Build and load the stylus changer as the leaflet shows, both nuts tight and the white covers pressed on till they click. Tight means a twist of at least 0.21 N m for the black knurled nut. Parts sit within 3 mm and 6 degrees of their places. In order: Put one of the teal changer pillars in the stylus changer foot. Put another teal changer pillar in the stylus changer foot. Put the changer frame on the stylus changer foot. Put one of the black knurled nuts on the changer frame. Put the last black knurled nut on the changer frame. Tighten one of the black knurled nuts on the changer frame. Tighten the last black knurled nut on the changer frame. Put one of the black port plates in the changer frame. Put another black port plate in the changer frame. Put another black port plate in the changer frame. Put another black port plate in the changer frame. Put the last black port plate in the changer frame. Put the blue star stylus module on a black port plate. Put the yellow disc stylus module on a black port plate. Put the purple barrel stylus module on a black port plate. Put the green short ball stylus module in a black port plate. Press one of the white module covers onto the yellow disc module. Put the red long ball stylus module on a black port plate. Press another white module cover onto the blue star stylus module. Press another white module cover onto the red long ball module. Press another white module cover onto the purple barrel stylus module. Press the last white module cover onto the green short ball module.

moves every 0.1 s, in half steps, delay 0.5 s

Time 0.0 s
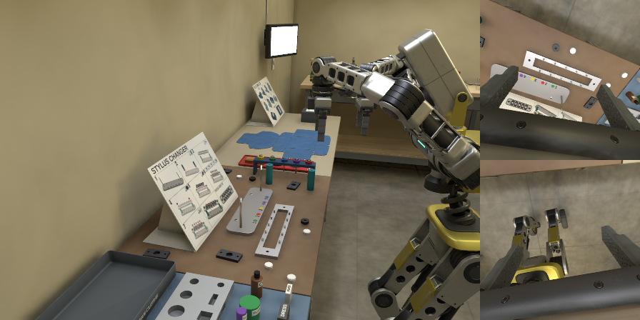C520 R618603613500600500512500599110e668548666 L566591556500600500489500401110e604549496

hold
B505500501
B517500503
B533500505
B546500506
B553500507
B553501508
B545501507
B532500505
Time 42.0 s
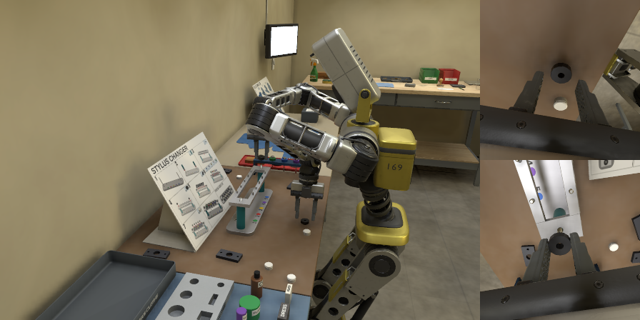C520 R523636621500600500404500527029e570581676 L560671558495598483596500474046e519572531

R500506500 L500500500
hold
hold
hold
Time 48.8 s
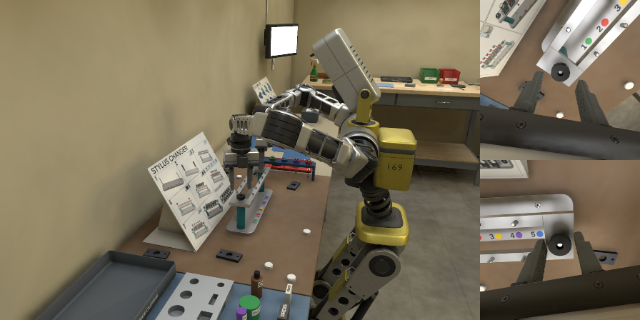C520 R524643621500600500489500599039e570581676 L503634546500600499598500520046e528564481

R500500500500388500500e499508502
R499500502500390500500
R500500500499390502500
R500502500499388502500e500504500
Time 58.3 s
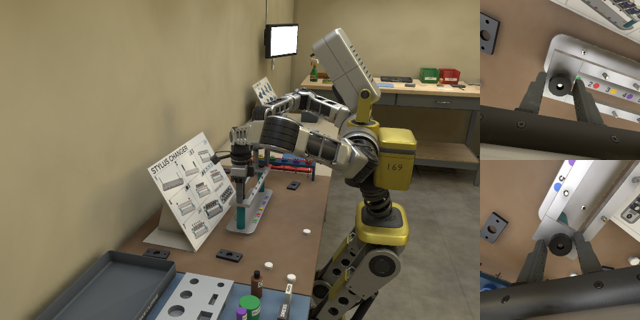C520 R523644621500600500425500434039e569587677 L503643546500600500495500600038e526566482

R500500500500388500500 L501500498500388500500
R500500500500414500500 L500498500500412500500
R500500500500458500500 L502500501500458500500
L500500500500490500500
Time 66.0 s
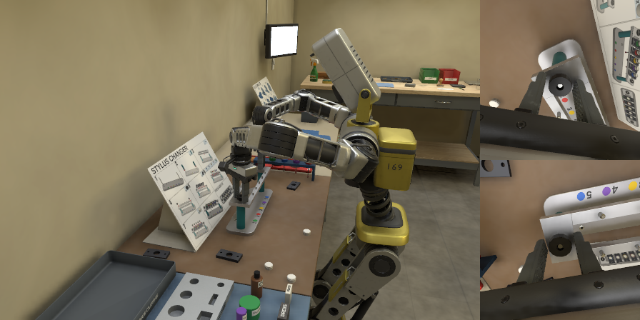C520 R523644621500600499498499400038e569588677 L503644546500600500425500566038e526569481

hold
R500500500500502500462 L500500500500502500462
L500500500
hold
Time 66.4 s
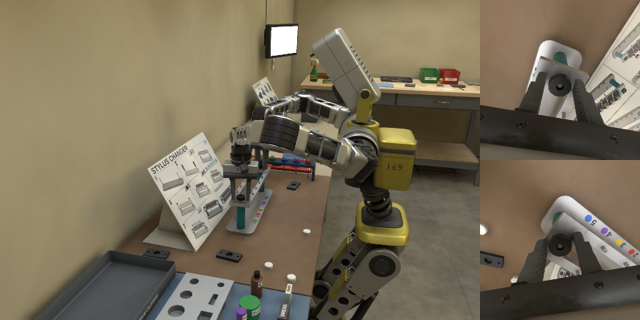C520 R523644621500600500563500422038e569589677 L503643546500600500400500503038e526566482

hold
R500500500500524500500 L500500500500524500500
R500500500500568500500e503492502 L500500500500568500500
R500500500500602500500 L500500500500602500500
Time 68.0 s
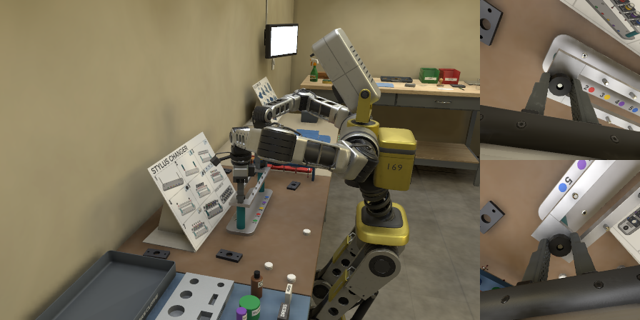C520 R523644621500600500411499454029e570586677 L503644546500600500523500597029e524574479

R502500501498614499500e503488499 L500500500500614500500
R502500501501612498500 L500500500500612500500
R502500501499612497500 L500500500500612500500
R502500501498612499500e501490498 L500500500500612500500e499506497
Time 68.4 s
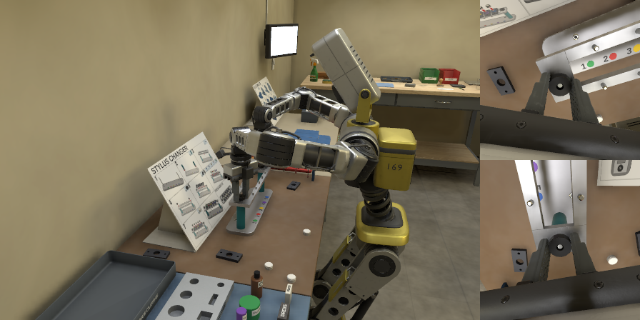C520 R523644621499600500406499535029e570584676 L503644546500600500587500549029e524577478

R502500501500614500500 L500500500500612500500
R502500501500614500500 L500502500500614500500
R502500501500612500500e501488498 L500500500500614500500e500508500
R502500501498612499500 L500502500500612500500
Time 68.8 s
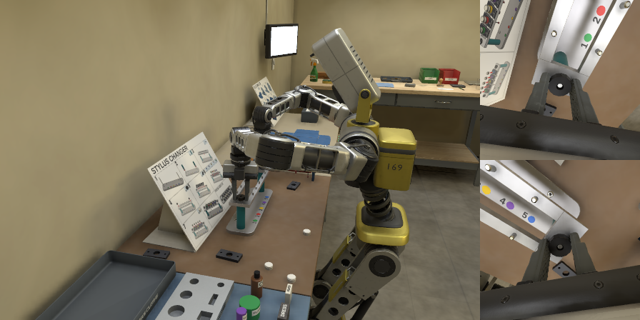C520 R523644621500600500463500593029e570582676 L503644546500600500595500468029e523579478

R502500501498612499500 L500502500500612500500
R502500501500612500500e502486497 L500502500500614500500e499506497
R500500500500614500500 L500502500500614500500
R500500500500614500500 L500502500500612500500
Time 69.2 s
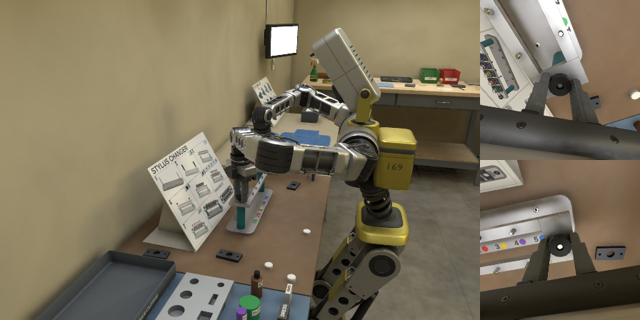C520 R523644621500600500544500590029e570580675 L503644546500600500539500408029e523581478

R500500500500612500500e502486497 L500502500500612500500
R500500500500588500500 L500502500500588500500
R500500500500544500500 L500500500500544500500
hold
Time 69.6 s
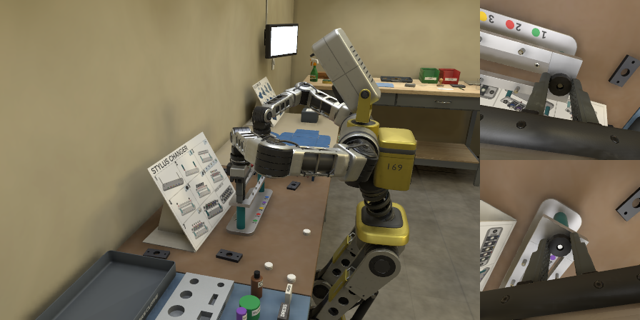C520 R523644621500600500596500528029e570578675 L503644546500600500458500409029e523582477

hold
R500500500500500500510 L500500500500500500510
R500500500500500500509 L500500500500500500509
hold
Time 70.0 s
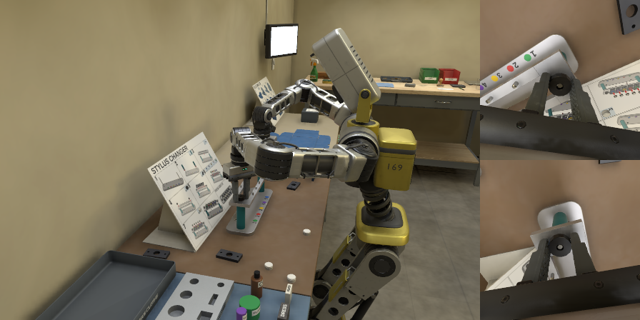C520 R523644621500600500591500460029e571576674 L503644546500600500410500457029e523584477

hold
R500500500500492500500 L500500500500492500500
R500500500500454500500 L500500500500454500500e501492503
R500500500500412500500 L500500500500412500500
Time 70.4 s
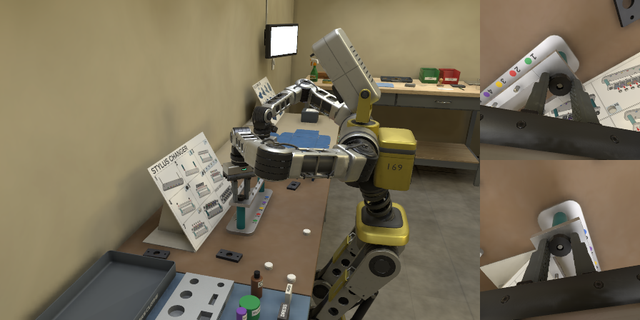C520 R523644621500600500591500458039e571576674 L503644546500600500409500459039e523584477

R500500500500392500500e500512504 L500500500500392500500
R500500500500388500500 L500500500500388500500
R500500500500386500500e499508502 L500500500500386500500e502490501
R500500500500386500500 L500500500500386500500
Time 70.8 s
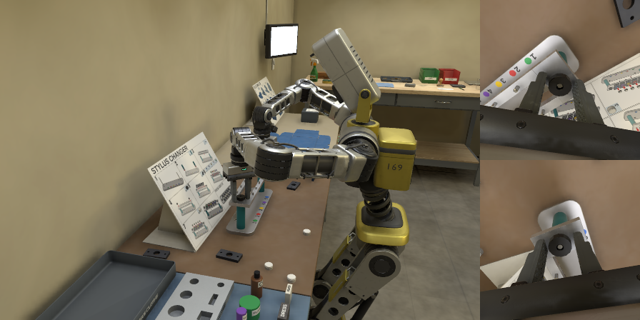C520 R523644621500600500593500464038e571576674 L503644546500600500412500453038e523583477

R500500500500388500500 L500500500500388500500
R500500500500388500500e499510502 L500500500501388498500e502490501
R500500500500388500500 L500500500500388500500
R500500500500388500500 L500500500500388500500
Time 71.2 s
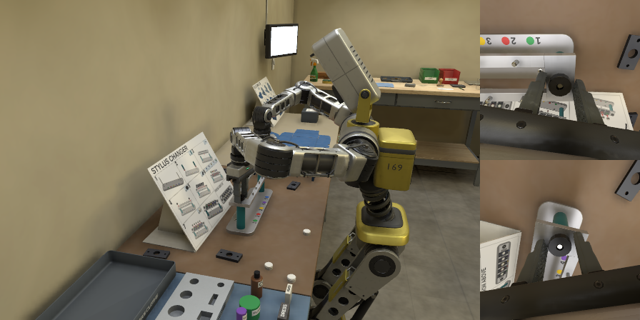C520 R523644621500600500591500541038e570579675 L503644546500600500471500404038e523582477

R500502500500388500500e499508502 L500502500500388500500e502490501
R500500500500388500500 L498500499500386500500
R500498500500388500500 L500498500500386500500
R500500500500386500500e501508503 L500500500500388500500
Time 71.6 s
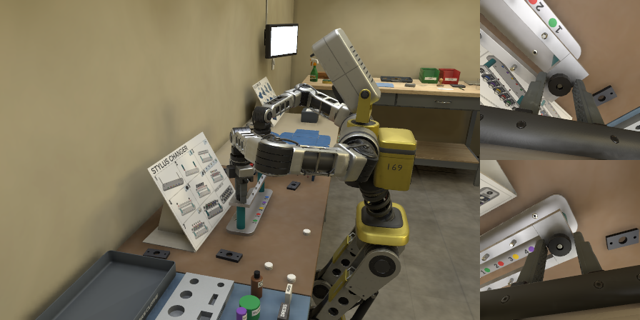C520 R523644621500600500531500595038e570581676 L503644546500600500552500414038e523580478

R500502500500386500500 L500500500500388500500e503486502
R500500500500388500500 L500500500499388502500
R500500500499388502500 L500500500499388502500
R500500500500388500500e501506503 L500500500500388500500
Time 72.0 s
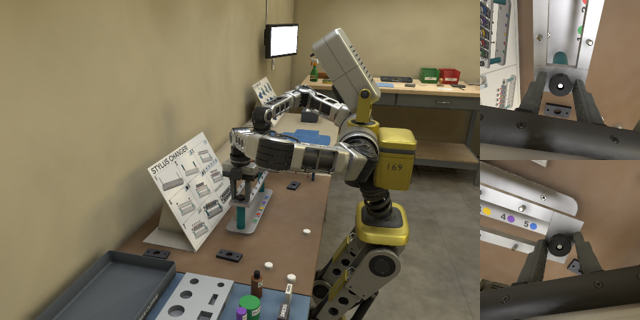C520 R524644621500600500451500587038e570583676 L503644546500600500598500481038e523578478

R500500500500388500500 L500500500500388500500
R500500500500388500500 L500500500500388500500e504484505
R500500500500388500500 L502500501500386500500
R500500500499388502500e500504500 L500498500500386500500
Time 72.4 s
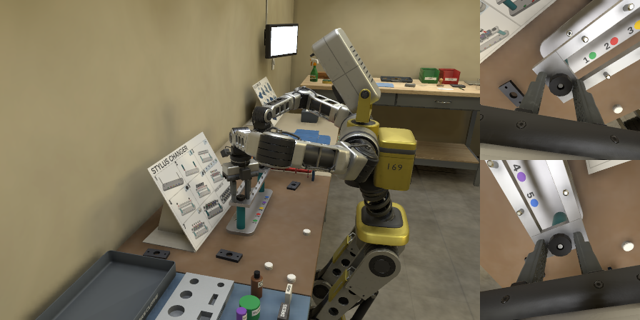C520 R523644621500600500402500522038e570585677 L503644546500600500580500560038e524576479

R500500500499386502500 L500500500500388500500
R500500500500386500500 L500500500500388500500e503482507
R500500500500388500500 L500500500500388500500
R500500500499388502500 L500500500500388500500
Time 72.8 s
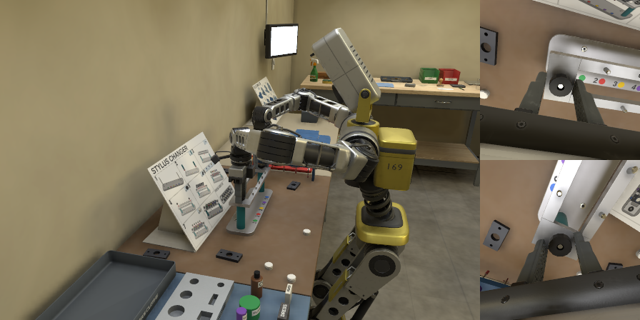C520 R524644621501600500418500443038e569587677 L503644546500600500510500600038e525573479

R500500500500388500500e500500500 L500502500500388500500
R500500500502396501500 L500500500500394500500
R500500500500434500500 L500498500500434500500
R502500501500474500500 L500500500500476500500
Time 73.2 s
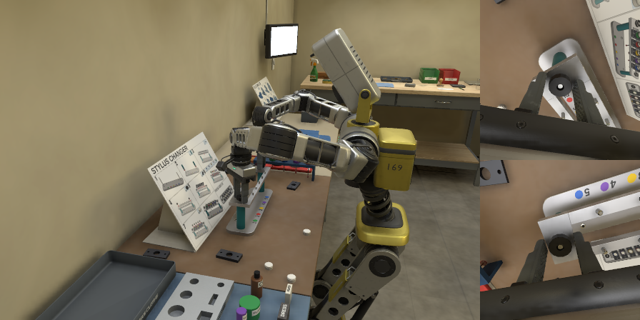C520 R523644621500600500488500401038e569588677 L503644546500600500433500574038e525570480

R499500502
R500500500500500500462 L500500500500500500462
hold
hold
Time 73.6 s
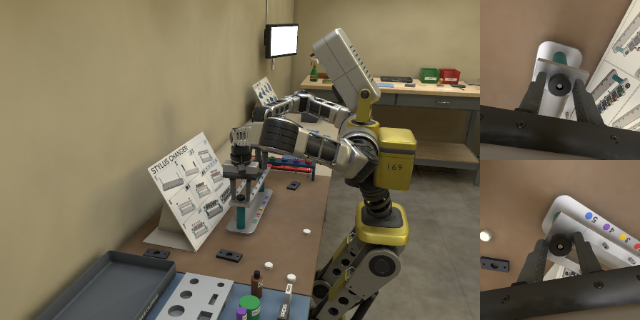C520 R524644621500600500560500420038e569589677 L503644546500600500400500506038e526568481

hold
R500500500500508500500 L500500500500508500500
R500500500500546500500 L500500500500546500500e499500502
R500500500500586500500 L500500500500588500500
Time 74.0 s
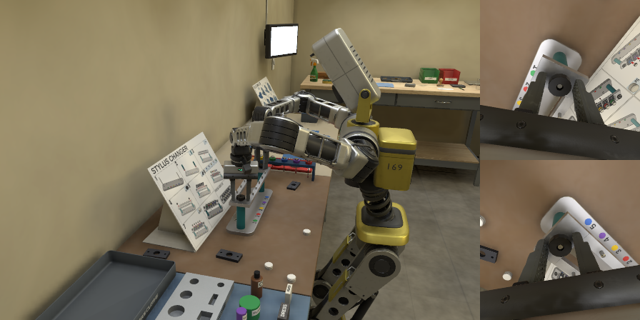C520 R524644621500600500564500424029e569589677 L503644546500600500400500501029e526568481

R500500500500606500500 L500500500500608500500
R500500500500608500500e499492497 L500500500500612500500
R500500500500608500500 L500500500500614500500
R500500500500610500500 L500500500500614500500e497512498
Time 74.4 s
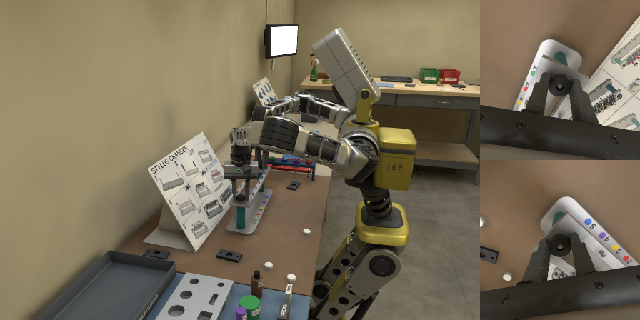C520 R524644621500600500560500420029e569589677 L503644546500600500400500507029e526568481

R500500500500610500500 L500500500500612500500
R499500502500610500500e499490497 L500500500500612500500
R499500502500610500500 L500500500500612500500
R499500502500610500500 L500500500500612500500
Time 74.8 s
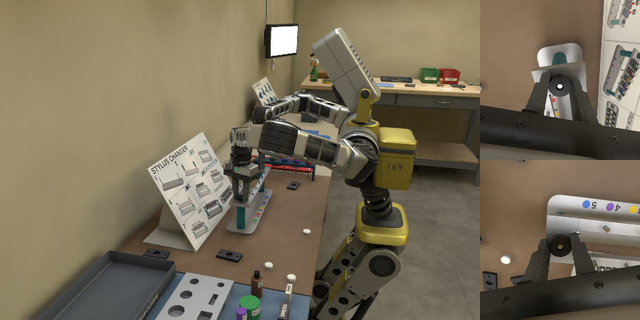C520 R524644621500600500487500401029e569588677 L503644546500600500435500576029e525572480

R499500502500608500500e503490499 L500500500500612500500e498506499
R501500503500608500500 L500500500500614500500
R501500503500610500500 L500500500500614500500
R501500503500610500500 L501500498500612500500
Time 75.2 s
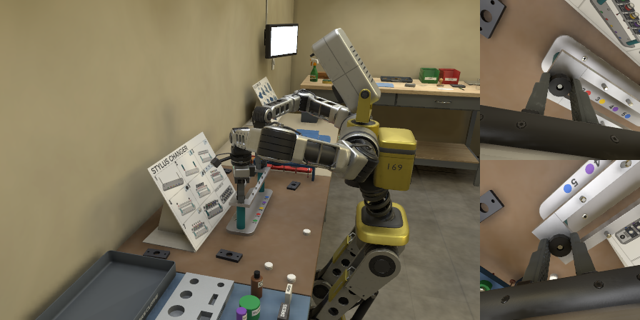C520 R524644621500600500419500441029e570586677 L503644546500600500513500599029e524574479

R502500501500610500500e501488498 L501500498500612500500
R502500501500610500500 L500500500500612500500
R502500501501608498500 L500500500500612500500e499506497
R502500501501608498500 L500500500500614500500
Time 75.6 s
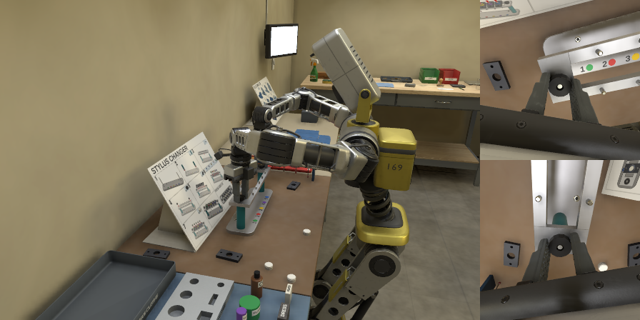C520 R523644621500600500401500517029e570585676 L503644546500600500582500557029e524576479

R502498501500610500500e503490499 L498500499500614500500
R502498501500610500500 L498500499500612500500
R502498501500608500500e502486497 L498500499500612500500e499506497
R502498501498608499500 L498500499500612500500
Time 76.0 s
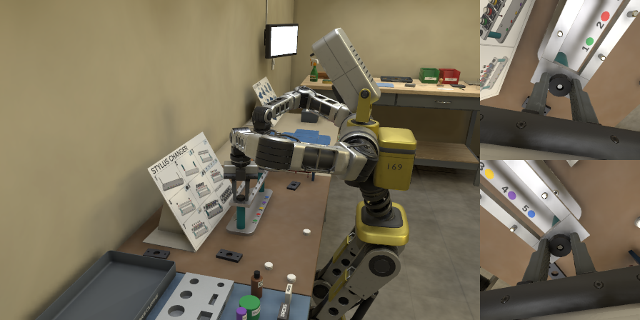C520 R523644621500600500445500583029e570583676 L503644547500600500598500478029e523579478

R503498499498610499500 L498500499500612500500
R503498499500604500500e501486498 L498500499500614500500e500506500
R503498499500566500500 L498500499500614500500
R503498499500532500500 L500500500500612500500
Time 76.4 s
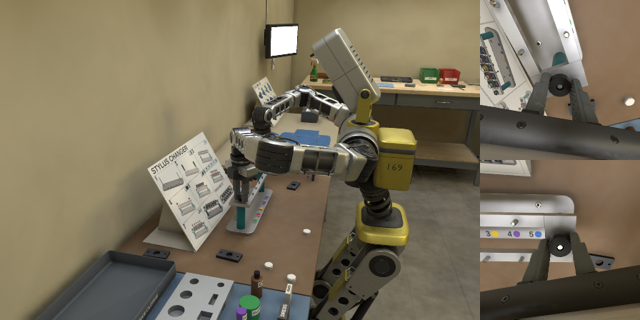C520 R523644621500600500522500598029e570581676 L503644546500600500549500413029e523581478

R500498500498550499500 L500500500500612500500
R500498500498580499500 L500500500500606500500e499502502
R500498500500562500500 L500500500500566500500
L500500500500524500500
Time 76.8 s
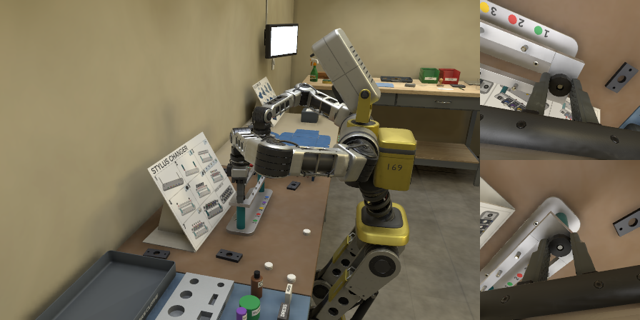C520 R523644621500600500582500557029e570579675 L503644546500600500468500405029e523582477

R500500500500506500500
hold
R500500500500504500512 L500500500500500500510
hold
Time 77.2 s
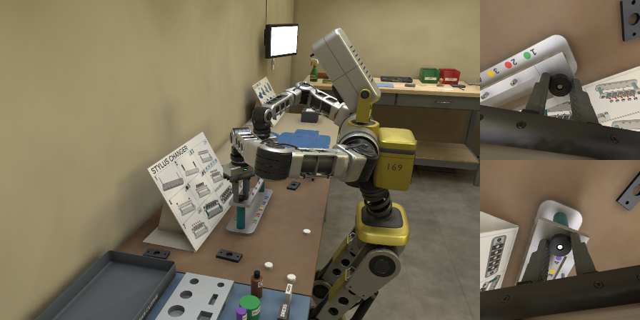C520 R523644621500600499598500520029e570578675 L503644546500600500411500454029e523583477

hold
R500498500500500500500
R500496500 L500500500500492500500
R500482500 L500500500500454500500
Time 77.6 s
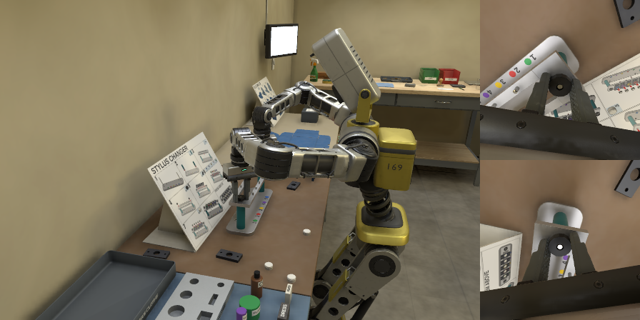C520 R523644621500600500599500516031e570578675 L503644546500600500409500458029e523583477

R497470505500496500500 L500500500500412500500
R484470526502484501500 L500500500500392500500e501492503
R469480547506472501500 L500500500500388500500
R454502568506464501500e506504506 L499500502500388500500
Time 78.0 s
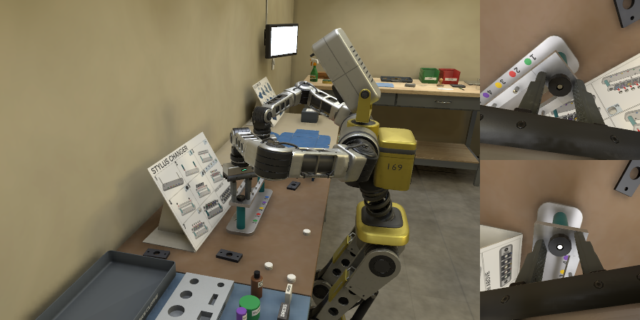C520 R523644621500600500599500515040e570578675 L503644546500600500409500458039e523583477

R445522579505462503512 L500500500500388500500
R441532586505462503500 L500500500500388500500e503488499
R441534586507462504500 L500500500500386500500
R440532583507462504500 L500500500500386500500
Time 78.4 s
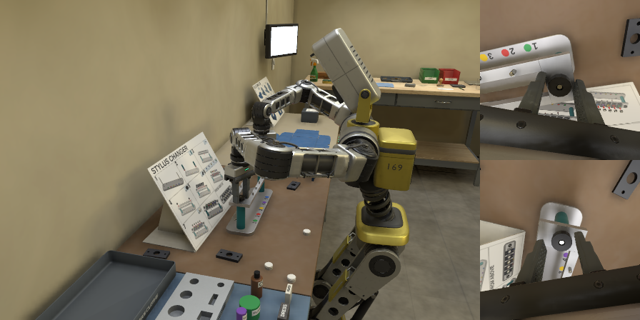C520 R521639625499600501597500523040e572577676 L503644546500600500452500412039e523582477

R440532583507462504500 L500500500500388500500
R440532583506462506500 L500500500500388500500e502486504
R439534585506462506500 L500500500500388500500
R439532585506462506500 L500498500500388500500
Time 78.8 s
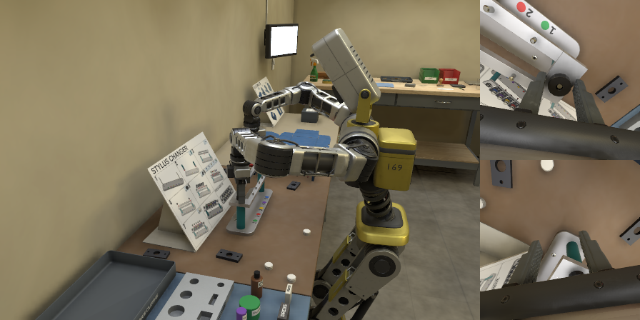C520 R510643642497600504587500549052e572581677 L503644546500600500533500405039e523581478

R439532582505460508500 L500500500500388500500
R441532579503462507500 L500500500500386500500e502488504
R445532575503464507500 L500500500500386500500
R461530549504474505500 L500500500500388500500
